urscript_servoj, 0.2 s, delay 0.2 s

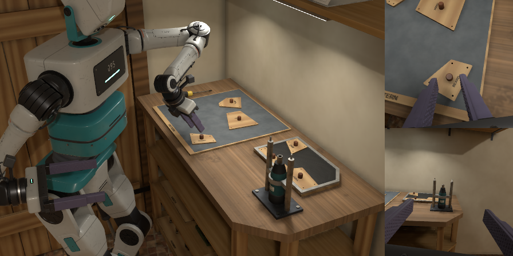R joints -39 10 72 129 -53 82 -60, 264 -365 248, 81 58 -7, 58 -81 -6, 128. L joints 89 40 -111 137 -118 106 160, 337 256 79, 26 46 -85, 87 -49 0, 40. Torso joints 364. Camera 802 -1203 925, -27 83 -49, 95 30 -3
servoj([-0.6822, 0.1784, 1.2633, 2.2439, -0.9220, 1.4358, -1.0500]) # right
rq_move(0) # right
servoj([1.5578, 0.6935, -1.9438, 2.3983, -2.0529, 1.8512, 2.7961]) # left
rq_move(175) # left
set_torso([0.364])

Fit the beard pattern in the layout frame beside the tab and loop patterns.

servoj([1.5483, 0.6968, -1.9535, 2.3887, -2.0694, 1.8450, 2.7925]) # left
